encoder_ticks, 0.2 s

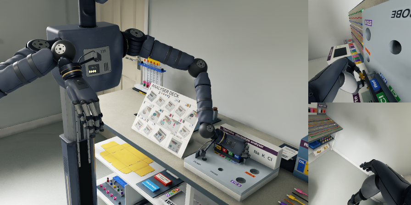R joints 68 62 -46 126 64 -95 53, 485 -258 459, 0 0 -100, 100 0 0, 96, tips 15 -12 123, 21 106 124, 4 106 125, -13 107 122, -28 104 102. L joints 64 47 -115 75 2 -65 63, 578 490 108, 7 84 -54, -100 9 0, 8, tips 17 -33 123, 15 -68 125, 6 -45 63, -10 -43 56, -22 -42 51. Torso joints 917. Base. Camera 1268 -690 894, -69 61 -39, 65 76 3
2820,2748,1527,3482,2775,963,2650,96,15,-12,123,21,106,124,4,106,125,-13,107,122,-28,104,102,2774,2579,736,2898,2068,1310,2765,8,17,-33,123,15,-68,125,6,-45,63,-10,-43,56,-22,-42,51,917,0,0,2048

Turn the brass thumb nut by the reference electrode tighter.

2821,2746,1526,3479,2774,963,2648,96,15,-12,123,21,106,124,4,106,125,-13,107,122,-28,104,102,2776,2618,718,2929,1976,1378,2781,0,21,-74,100,25,-21,98,6,-45,63,-10,-43,56,-21,-42,51,917,0,0,2048
